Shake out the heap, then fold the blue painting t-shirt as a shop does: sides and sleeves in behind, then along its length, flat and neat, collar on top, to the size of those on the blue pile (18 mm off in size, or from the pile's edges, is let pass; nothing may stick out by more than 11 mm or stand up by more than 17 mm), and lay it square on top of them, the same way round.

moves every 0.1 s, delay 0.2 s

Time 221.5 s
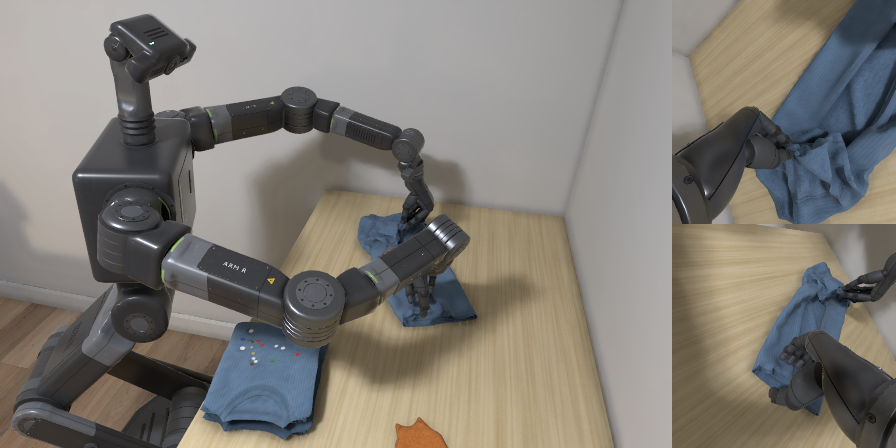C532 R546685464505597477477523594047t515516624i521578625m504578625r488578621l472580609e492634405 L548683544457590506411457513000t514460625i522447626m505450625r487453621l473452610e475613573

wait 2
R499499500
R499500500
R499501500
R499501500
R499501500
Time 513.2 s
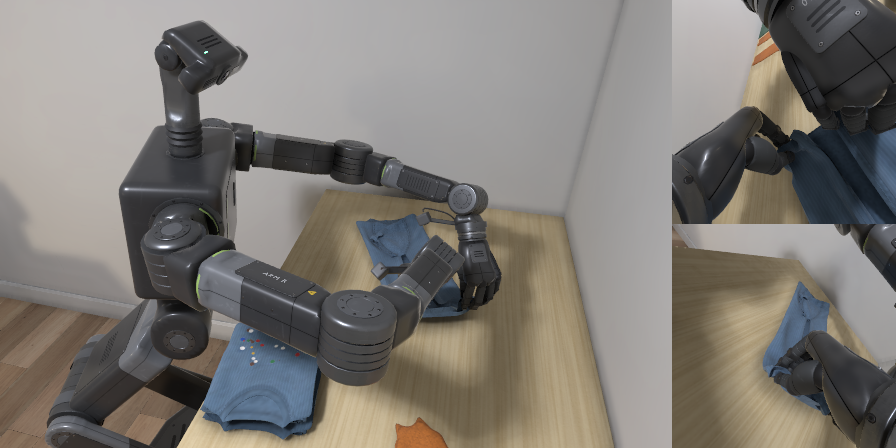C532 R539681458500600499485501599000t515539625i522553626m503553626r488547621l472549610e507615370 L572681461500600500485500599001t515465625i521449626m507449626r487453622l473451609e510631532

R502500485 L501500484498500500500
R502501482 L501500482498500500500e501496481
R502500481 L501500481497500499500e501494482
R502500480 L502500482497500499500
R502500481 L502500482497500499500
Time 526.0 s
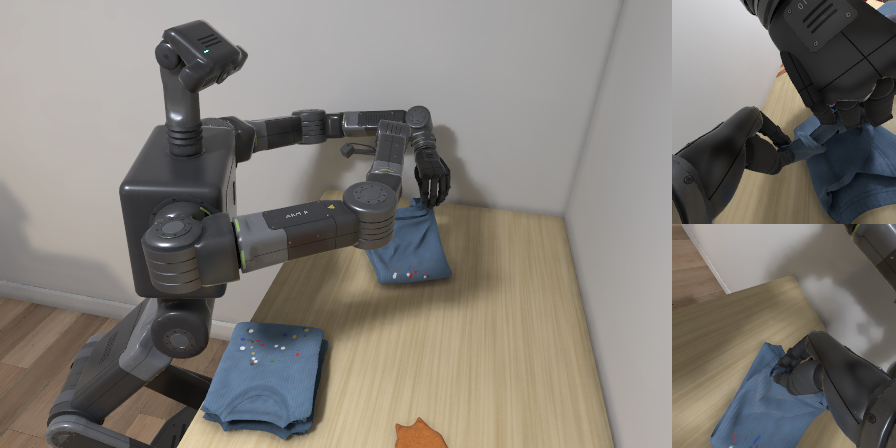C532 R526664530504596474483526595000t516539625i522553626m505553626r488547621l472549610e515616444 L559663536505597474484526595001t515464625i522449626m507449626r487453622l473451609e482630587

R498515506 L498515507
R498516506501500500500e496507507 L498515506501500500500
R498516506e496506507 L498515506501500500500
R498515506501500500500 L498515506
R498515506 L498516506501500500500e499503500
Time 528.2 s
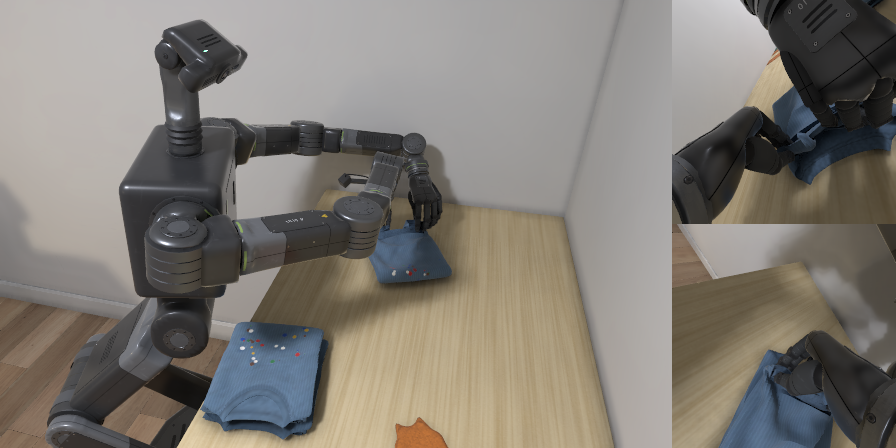C532 R525687540504597476483525595001t515540624i521556626m504555625r487553622l471554610e510628454 L558686545505597476484524596002t515464624i522447626m505447626r487448622l471446610e479639587

Rt500489500i500508499m500506499r500506499 Lt500509501i500491500m500492500r501495499l501494499
Rt500497500i500503500m500501500 Lt500503500i500498500m500498500l501496499
hold
Rt500503500i500501500m500501500r500498500l500498500
Rt500507499i500498499m500499499r500495500l500495500
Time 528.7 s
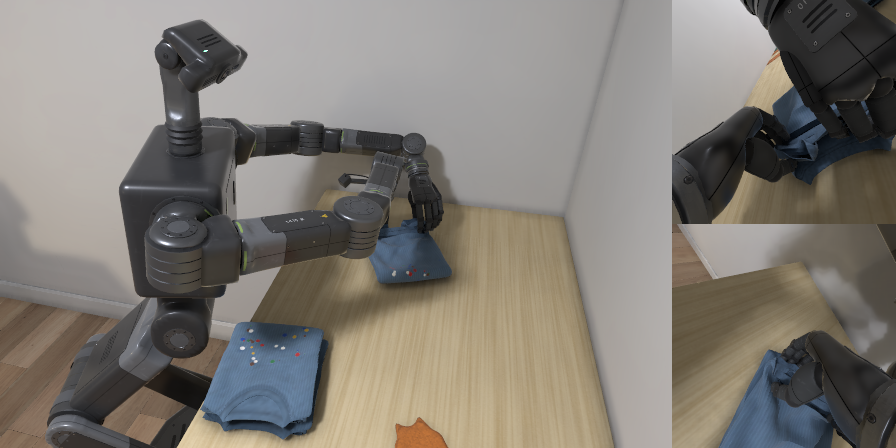C532 R525687540504597476483525595029t515525624i521569625m504569625r487569621l472571609e510628454 L558686545505597476484524596028t515475624i521431625m504432625r488432622l473430609e479639587

Rt501511498i500496499m500498499
L499498500
R499498500t500494501i500501501m500500501r500504500l500504500
R498498501501501500500t499491502 L499497501
R498497502 L499497502501500501500
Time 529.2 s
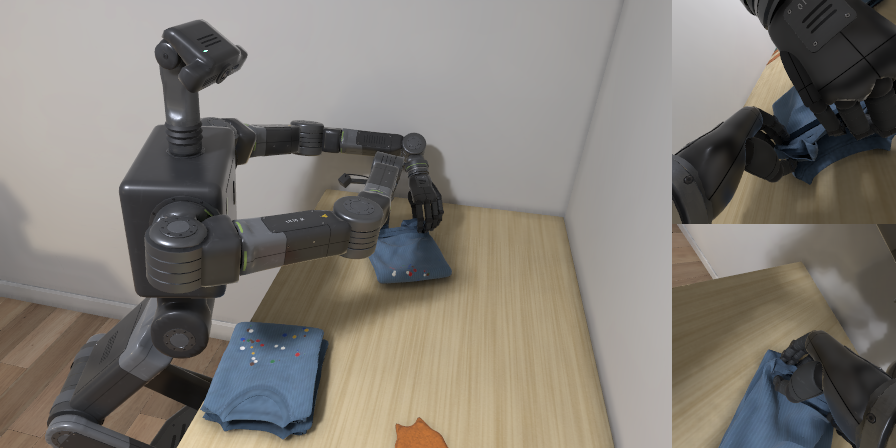C532 R525687540504597476483525595016t516535623i521565624m504567624r487564621l472566609e510628454 L558686545505597476484524596028t515475624i521432625m504432625r488432622l473430609e479639587

R498497502 L499496503
R498497503501500500500 L498496503
R498497504 L498496503501500500500
R498497504502500500500 L498497504502500500500
R498497505503500500500 L499497504503500501500
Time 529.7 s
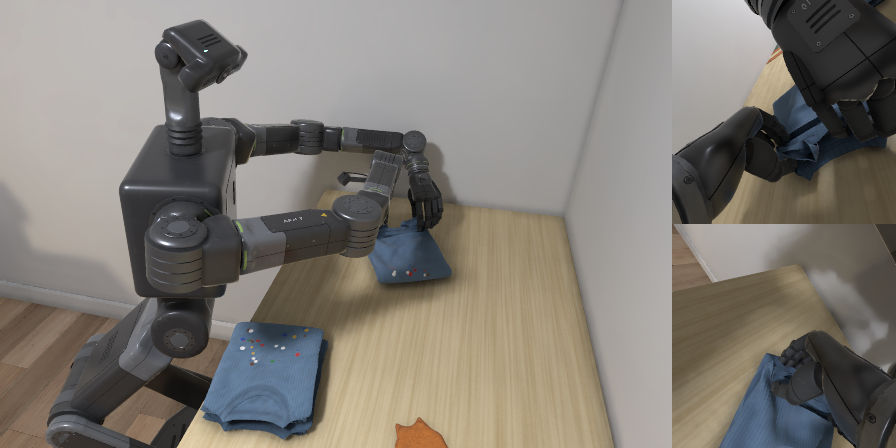C532 R525686542504597477484523596027t515526625i521568625m504568626r487568621l472570609e509628455 L557685547504597477484523596028t515475624i521432625m504432625r488432622l473430609e479638587

R498497505505500500500 L499497505504500501500
R498497506505500501500 L498497506505500501500
R498497506505500501500 L497497507506500501500
R498497506506500501500 L498496507506500501500
R498496506506500501500 L498496507505500500500
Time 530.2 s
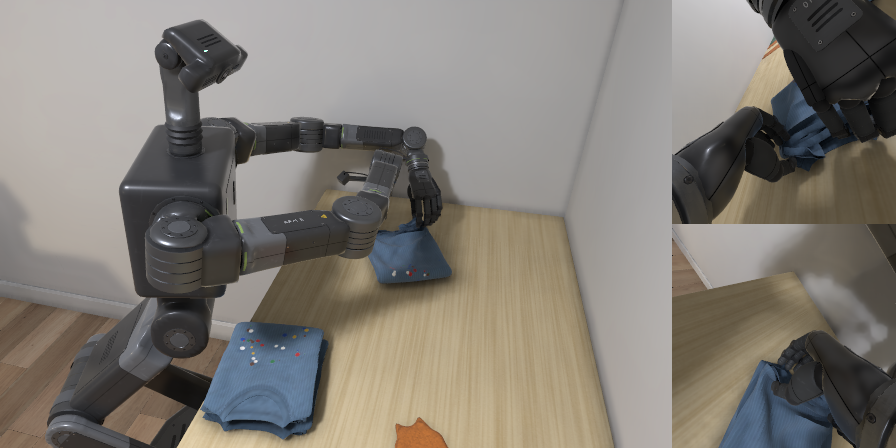C532 R524685545503599483484517597027t515526625i521568625m504568626r487568621l472570609e509629455 L557685550502599483483517597028t515475624i521432625m504432625r488432622l473430609e479636588

R499495506506501501500 L498495507505500501500
R498494505505500501500 L498494505505500501500
R498493502504500500500 L499492502504500500500
R499491499503500500500 L499490499503500500500
R499488497 L499488498
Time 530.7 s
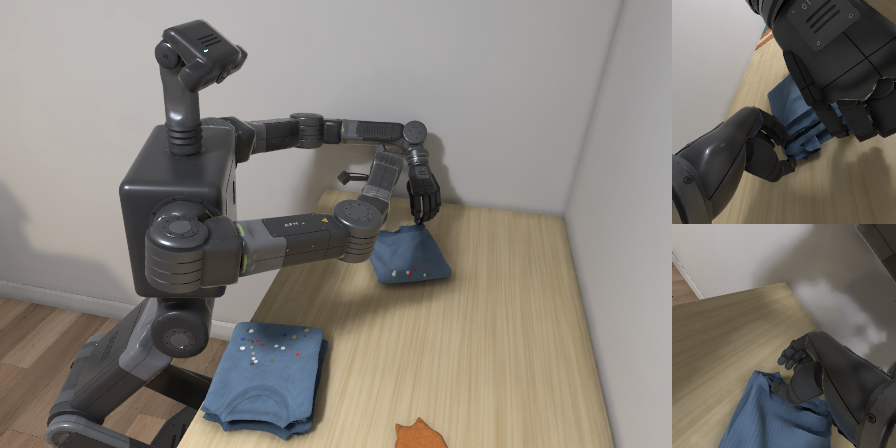C532 R523683549501600493484507598027t515526625i521568625m504568626r487568621l472570609e509631454 L556682554501600493483507598028t515475624i521432625m504432625r488432622l473430609e479633589

R500487496501500500500e504492497 L499487496e503492500
R500488495 L500488495501500500500
R500490494 L500490494
R499492495 L500492494
R499494496 L499494495
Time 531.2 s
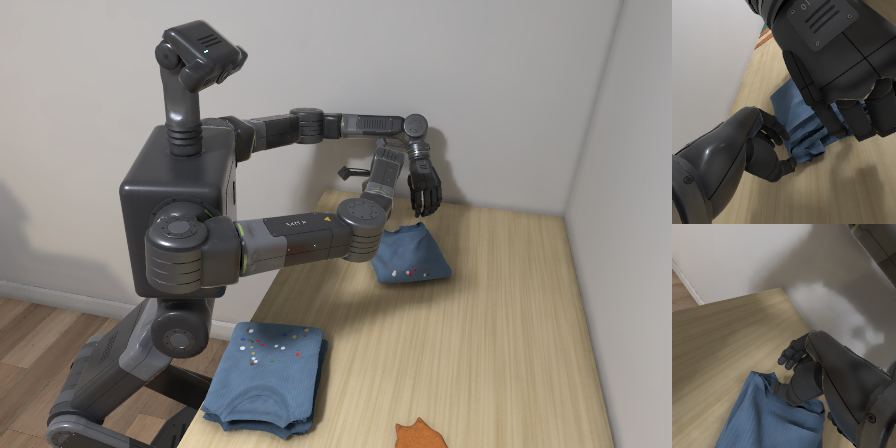C532 R524679548501600495484505599027t515526625i521568625m504568626r487568621l472570609e511628451 L557678553501600495483505598028t515475624i521432625m504432625r488432622l473430609e480630589

hold
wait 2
Rt500496500i500505500m500504500r500504500l500504500 Lt500506500i500494500m500494500r500494500l500494500
R499499498t500490500i500510500m500510500r500510500l500510500 L499499498t500511500i500489500m500488500r500489500l500491500
Rt500485500i500514500m500515500r500513500l501512500 Lt500516500i500484500m500484500r500487500l500484500
R499499497t500483500i500516500m500517500r500516500l501514500 L499500497499500500500t500516500i500485500m500485500r500486500l500487500
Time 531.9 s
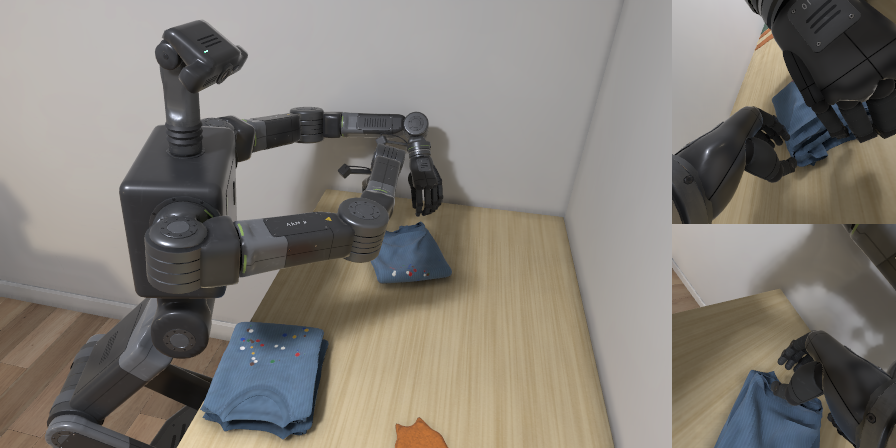C532 R524677547501600495484506599029t515525625i521569625m504569626r487569621l472571609e512627450 L557676552501600495483505598030t515476624i521430625m504430625r488430622l473428609e480630589

R498500497r500512500 L498500497r500489500
R498501497 L498501497t500505500
R499502497i500502500l500503499 L498501498499500500500
R499502498 L499502498l500499500
R499502498 L499503498
